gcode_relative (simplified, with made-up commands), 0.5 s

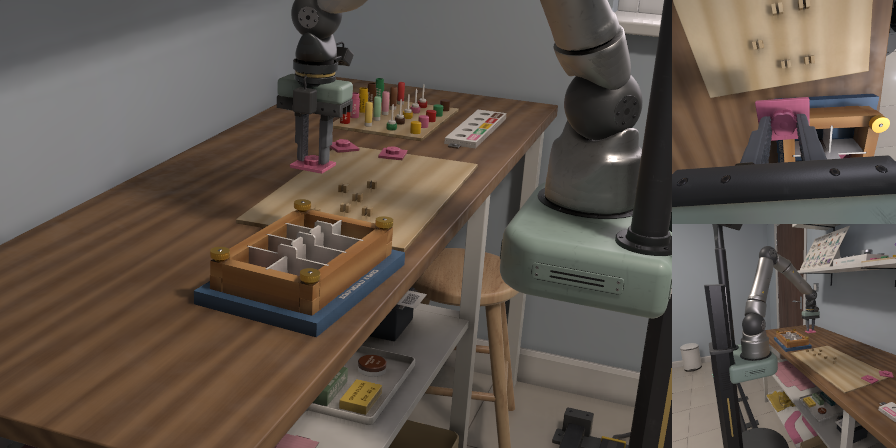R 460 147 146, 0 -1 -100, -100 5 0, 27. Base. Camera -174 1616 639, 35 -87 -36, -92 -39 4

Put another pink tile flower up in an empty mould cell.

G91 G1 X-29.1 Y116.4 Z-11.7 A0.1 B-0.2 C-1.5 S0.0
